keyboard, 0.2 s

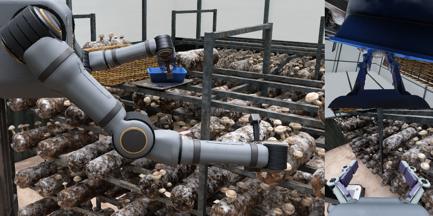R 213 421 1109, -20 29 94, 98 9 18, 106. L 32 291 1731, 12 50 86, -97 23 0, 33. Camera 1539, 0 26 97, 100 -1 0

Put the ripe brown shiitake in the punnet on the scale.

L> a1 f9 s1 x1
